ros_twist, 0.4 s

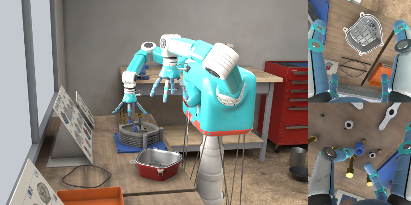R 405 -267 903, -2 -1 -100, 20 98 -1, 29, tips 0 -21 123, 92 0 112, 0 21 123, -92 0 112. L 299 240 1140, -1 1 -100, -90 43 1, 126, tips 0 73 123, 73 0 123, 0 -73 123, -73 0 123. Base. Camera 600 1528 1469, -18 -95 -26, -98 17 3

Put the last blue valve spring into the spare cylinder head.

right_twist: {linear: {x: 0.002, y: 0.000, z: -0.012}, angular: {x: 0.01, y: 0.00, z: -0.01}}
right_gripper: {position: 0.029}
right_thumb: {thumb_x: 0.000, thumb_y: 0.000, thumb_z: 0.000}
right_index: {index_x: 0.000, index_y: 0.000, index_z: 0.000}
right_middle: {middle_x: 0.000, middle_y: 0.000, middle_z: 0.000}
right_ring: {ring_x: 0.000, ring_y: 0.000, ring_z: 0.000}
left_twist: {linear: {x: 0.000, y: 0.000, z: 0.000}, angular: {x: 0.00, y: 0.00, z: 0.00}}
left_gripper: {position: 0.126}
left_thumb: {thumb_x: 0.000, thumb_y: 0.000, thumb_z: 0.000}
left_index: {index_x: 0.000, index_y: 0.000, index_z: 0.000}
left_middle: {middle_x: 0.000, middle_y: 0.000, middle_z: 0.000}
left_ring: {ring_x: 0.000, ring_y: 0.000, ring_z: 0.000}
cmd_vel: {linear: {x: 0.000, y: 0.000}, angular: {z: 0.000}}
